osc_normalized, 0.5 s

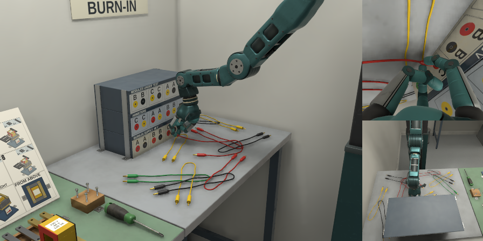R 592 -45 887, 45 0 -89, 89 1 45, 19, tips 0 30 106, 10 6 150, -10 6 150. Base. Camera -220 1080 1441, 54 -77 -34, -82 -58 -1

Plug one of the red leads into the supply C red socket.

[0.020, 0.000, -0.001, 0.000, 0.000, 0.000, 0.74, 0.000, 0.000, 0.000, 0.000, 0.000, 0.000, 0.000, 0.000, 0.000, 0.000, 0.000, 0.000]
